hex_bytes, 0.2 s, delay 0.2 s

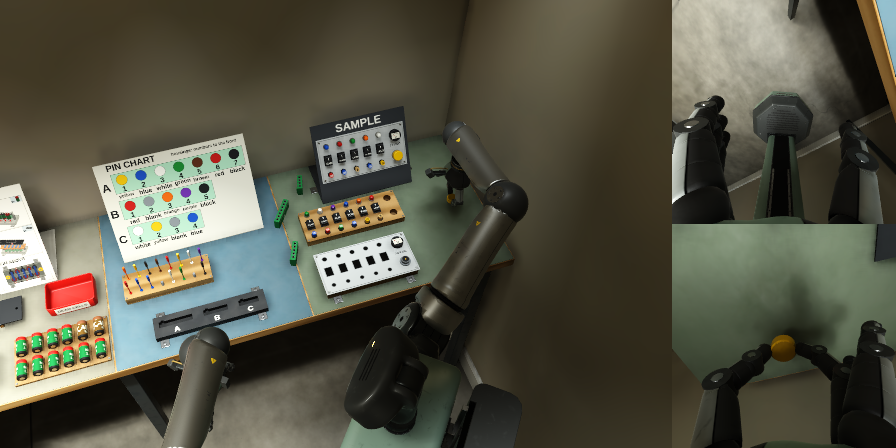R 349 1450 1174, -1 100 4, -14 -4 99, 25, tips 0 -22 144, 23 89 140, 0 20 146, -23 80 145. L -290 1437 554, 0 100 0, 38 0 93, 126, tips 0 76 145, 23 -74 147, 0 -74 147, -23 -74 147. Base. Camera 2385, 0 80 59, 100 0 0

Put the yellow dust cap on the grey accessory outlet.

8607987FB80C8096F2EB7800800800800800800800800800800800800800800800800800800000800800800800800800800800800800800800800800800
